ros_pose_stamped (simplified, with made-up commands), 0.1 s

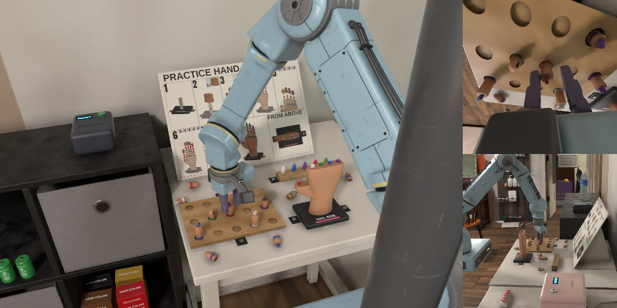R 477 184 38, 0 0 -100, 46 -89 0, 28. Base. Camera -216 359 608, 83 -23 -51, -28 -96 -3
pose: {position: {x: 0.4768, y: 0.1838, z: 0.0376}, orientation: {x: 0.972, y: 0.235, z: -0.001, w: 0.002}}
gripper: {position: 0.0283}
base: {forward: 0.0000, left: 0.0000, turn_left: 0.000}

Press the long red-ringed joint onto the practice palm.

pose: {position: {x: 0.4766, y: 0.1840, z: 0.0322}, orientation: {x: 0.972, y: 0.236, z: 0.004, w: 0.000}}
gripper: {position: 0.0103}
base: {forward: 0.0000, left: -0.0001, turn_left: 0.000}
